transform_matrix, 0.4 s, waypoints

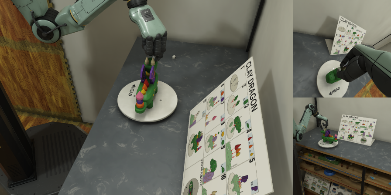R 534 -274 184, 0 -1 -100, 20 -98 1, 8, tips 19 37 149, 21 75 150, 8 53 89, -13 48 80. Base. Camera 251 -992 715, 24 68 -69, 94 -34 -1
matrix: 0.979 0.204 0.001 0.534 0.204 -0.979 -0.011 -0.274 -0.001 0.011 -1.000 0.184; gripper: 0.008; thumb: 0.019 0.037 0.149; index: 0.021 0.075 0.150; middle: 0.008 0.053 0.089; ring: -0.013 0.048 0.080
base: 0.000 0.000 0.000

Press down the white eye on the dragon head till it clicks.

matrix: 0.972 0.234 0.002 0.533 0.234 -0.972 -0.011 -0.271 -0.001 0.012 -1.000 0.199; ring: -0.013 0.048 0.079
